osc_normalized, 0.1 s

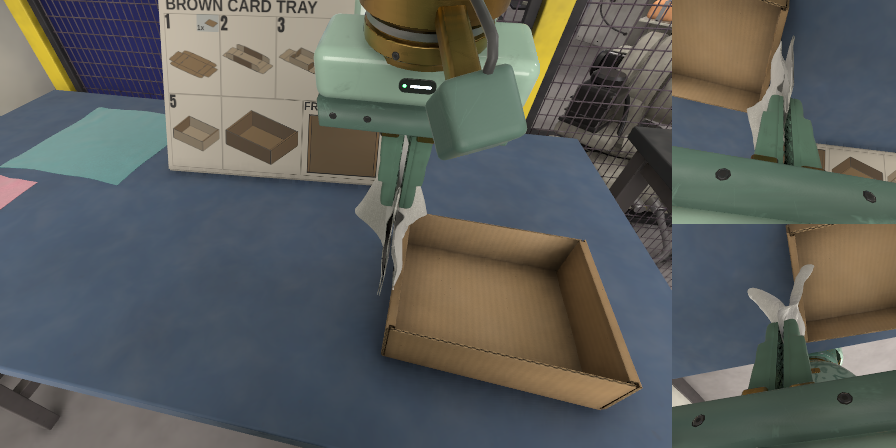R 570 13 208, -16 0 -99, 0 -100 0, 2. L 475 12 208, 18 0 -98, 0 100 0, 4. Base. Head 12 44. Camera 255 17 376, 70 15 -70, 21 -98 0

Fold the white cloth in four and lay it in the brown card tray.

[0.000, 0.000, 0.000, 0.000, 0.000, 0.000, 0.94, 0.000, 0.000, 0.000, 0.000, 0.000, 0.000, 0.93, 0.000, -0.093, -0.001, 0.000, 0.000]
